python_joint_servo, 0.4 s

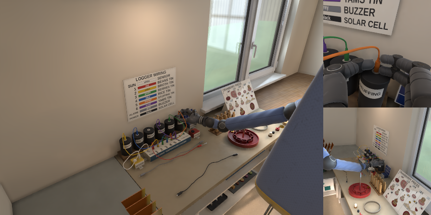R joints 40 35 -72 74 25 0 141, 1032 -162 153, 91 42 -4, 42 -90 11, 10, tips 0 -17 159, 15 15 159, -15 15 159. Torso joints 907. Base. Camera -91 650 937, 76 -45 -46, -52 -85 -3
arm.servo_j([0.706, 0.617, -1.264, 1.288, 0.439, -0.002, 2.463])
arm.gripper.move(0.010)
arm.move_thumb(0.000, -0.017, 0.159)
arm.move_index(0.015, 0.015, 0.159)
arm.move_middle(-0.015, 0.015, 0.159)
torso.move(0.907)
base.move(0.000, 0.000, 0.000)

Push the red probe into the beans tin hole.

arm.servo_j([0.678, 0.675, -1.268, 1.364, 0.462, -0.014, 2.458])
arm.gripper.move(0.024)
arm.move_thumb(0.000, -0.023, 0.159)
arm.move_index(0.015, 0.023, 0.160)
arm.move_middle(-0.015, 0.022, 0.160)
